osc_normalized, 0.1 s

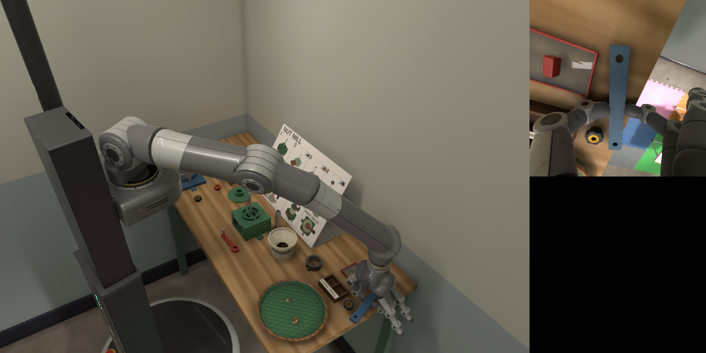R 470 -584 802, 0 0 -100, 10 -99 0, 19, tips 0 -24 157, 30 118 163, 0 19 159, -30 119 162. Camera -253 -948 1863, 52 61 -60, 76 -65 -1

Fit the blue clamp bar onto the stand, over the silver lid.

[0.001, 0.000, 0.030, 0.000, 0.000, 0.000, 0.95, 0.000, 0.010, -0.001, 0.000, -0.013, 0.011, 0.000, -0.006, -0.001, 0.000, -0.016, 0.013]
